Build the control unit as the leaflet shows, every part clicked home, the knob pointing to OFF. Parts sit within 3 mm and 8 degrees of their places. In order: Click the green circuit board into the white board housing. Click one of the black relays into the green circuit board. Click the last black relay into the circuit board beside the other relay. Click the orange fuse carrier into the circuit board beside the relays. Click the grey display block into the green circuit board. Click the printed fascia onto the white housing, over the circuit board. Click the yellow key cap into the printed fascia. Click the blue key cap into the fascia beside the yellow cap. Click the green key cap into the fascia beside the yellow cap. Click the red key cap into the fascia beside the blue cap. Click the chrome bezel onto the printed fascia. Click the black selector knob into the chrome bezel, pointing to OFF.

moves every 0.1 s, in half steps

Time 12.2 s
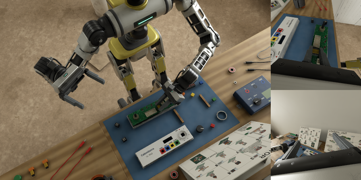C562 R453672336586507450451483414110e396737384 L509761359434562458454510588022e580742444

hold
L502498500500498498500
L502498502501496496500
L502504502501496496500
L502508500
L500512500
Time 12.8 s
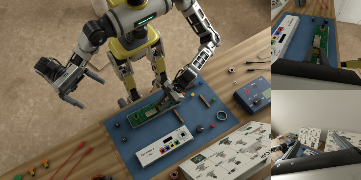C562 R453672336586507450451483414110e396737384 L509761359436564457452510587022e580742444

L500514500
L496510497
L493502496
L493502496497500504500
L498504500
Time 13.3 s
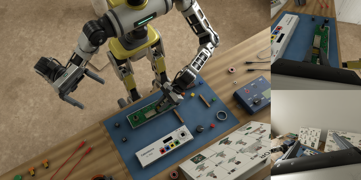C562 R453672336586507450451483414110e396737384 L508764359436563457452511587022e579743444

L499504506499500504500
L496502507502500502500
L497506504509500506500
L500510500516500509500
L502514498513500507500
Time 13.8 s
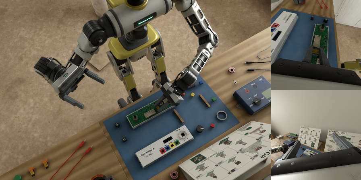C562 R453672336586507450451483414110e396737384 L508766360433563461452503588022e578744444

L500514500
hold
L500504500
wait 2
L500522500
L500536500
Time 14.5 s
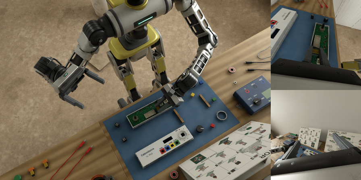C562 R453672336586507450451483414110e396737384 L508767359431562462452501588022e578744444

L502540500
L500536500
L500520500
L500504500
L500502500
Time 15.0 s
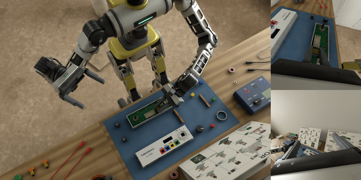C562 R453673336586507450451483414110e396737384 L508767360431561461452501588022e578745445

L500500500
hold
hold
R500500500500500500460 L500500500502500498510
R500500500500500500460 L500500500502500498507
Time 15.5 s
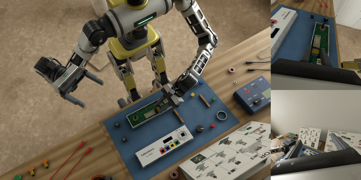C562 R453672336586507450451483414083e396737384 L508767360432563462452500588032e578744444

R500500500500500500460
R500500500500500500466
hold
hold
R500504500502502500500 L500498500
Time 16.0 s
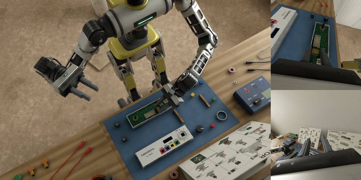C562 R453672336586507449451483414036e396737384 L508767360432563462452500588029e578744444

R500522498505514505500 L500482500500498500500
R500544492510526510500 L502460500
R493568466516538513500 L510436502500494500500
R486590436520546514500 L524422503500490500500
R490612416522548515500 L553424509500488500500
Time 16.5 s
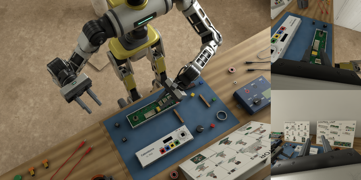C562 R452690326565523428428487432036e395740391 L512752360434563458447500585029e581740443

R499626414524548513500 L583436515500488500500
R516632428526550511500 L604460521500488500500
R529628449525548509500 L609482524500490500500e547488560
R531606476519542506500 L596496521500492500500
R529586496518534504500 L576500515500494500500
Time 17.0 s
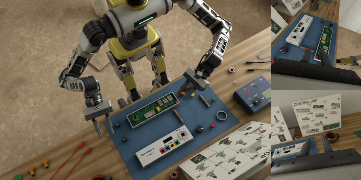C562 R458721313529544415407491464036e398744393 L538745366439563452439501579029e594735455

R527574505516528501500e520504484 L567502513502494500500
R523560507512524500500e469454469 L557502511502494500500
R512542511508516500500e433404460 L539500508500496498500
R507530514506510499500e434384454 L525500505500498498500
R507526516506508499500e453384452 L522500504500498500500
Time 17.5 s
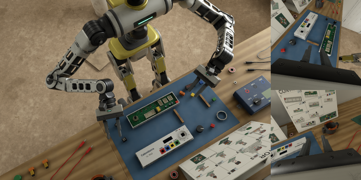C562 R462734315514552416402493479036e390729384 L550745369441564450436500577029e598733462

R507526514506510499500e475394450 L524502505500496500500
R505528513508510500500e491410455 L524502505
R502528513508510500500e501432464 L524500505500498500500
R499530514506510499500e508452471 L524500505
R501530515506510499500e516468473 L524500505500498500500
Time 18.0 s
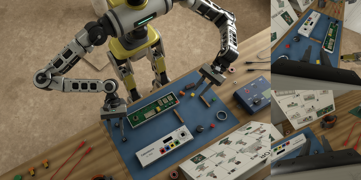C562 R463742319506556417401494489036e388708373 L556745370442564449434500575029e599731466

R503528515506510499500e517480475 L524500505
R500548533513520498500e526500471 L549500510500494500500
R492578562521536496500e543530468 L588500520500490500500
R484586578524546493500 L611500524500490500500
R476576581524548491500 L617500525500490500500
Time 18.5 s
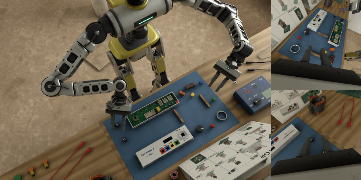C562 R460758333486568428402498517036e396711366 L577745375446564445429500570029e602728474

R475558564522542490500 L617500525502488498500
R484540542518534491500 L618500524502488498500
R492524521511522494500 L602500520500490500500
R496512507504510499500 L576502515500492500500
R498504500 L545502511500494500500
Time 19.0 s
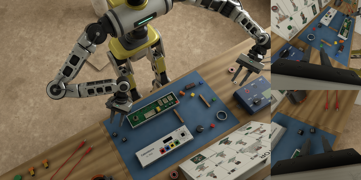C562 R457766340475576440408500539036e399717366 L603745381451564441423500563029e605723480

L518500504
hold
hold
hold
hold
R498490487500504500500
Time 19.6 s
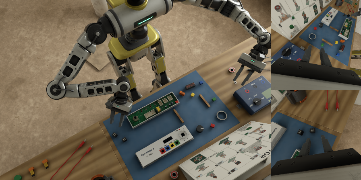C562 R457766340475576441408500539036e399717366 L604745381452564440422500563029e605723480

R495482475500508500500
R493486464500512500500
R492494460500514500500
R492498460498514500500
R491500462498512502500
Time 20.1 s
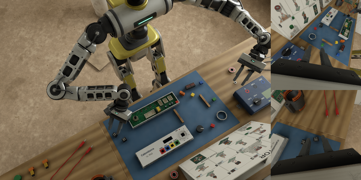C562 R455763330468576443413500549036e400716364 L604745381452564440422500563029e605723480

R495508476498510502500
R498516491500508500500
R498514500500506500500
R500508500
hold
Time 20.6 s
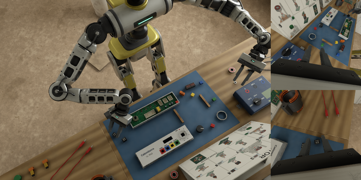C562 R455766328465576445416500554036e402718364 L604745381452564440422500563029e605723480

hold
hold
R498512500
R498522500
R500526500
R500522500
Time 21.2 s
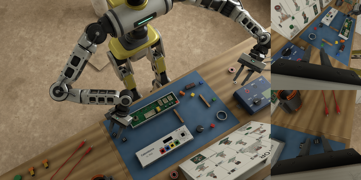C562 R454770328465576445416500554036e402719364 L604745381452564440422500563029e605723480

R500514500
hold
hold
hold
R500500500500502500464
hold
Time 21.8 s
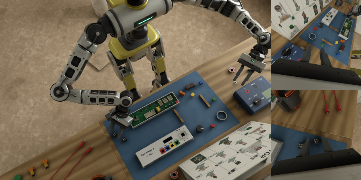C562 R454772328464575445416500554036e403720364 L604745381452564440422500563029e605723480

hold
hold
R502488500500494500500
R504470501500484498500
R514456503501470496500
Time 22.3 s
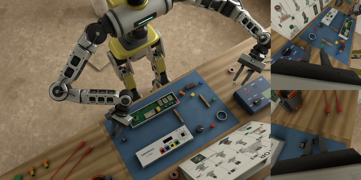C562 R455769328468576443413500550020e401718365 L604745381452564440422500563029e605723480

R529450510503456496500
R547454520503446496500
R560468528503442496500
R570480528503440496500
R575490523505442497500e503488495
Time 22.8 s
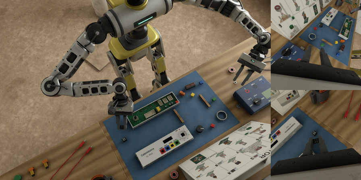C562 R468759334500578437400503503020e396712366 L604745381452564440422500563029e605723480

R577496522505442497500
R578498526505442497500
R575500533505442497500
R569502540505442497500
R566502548504440499500
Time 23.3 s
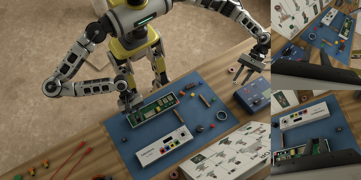C562 R488758342533580450413506451020e398711364 L604745381452564440422500563029e605723480

R560500555506440499500
R558500558506442501500
R558500558504442501500
R558500555504442501500e531504480
R560500549506442501500e540502475
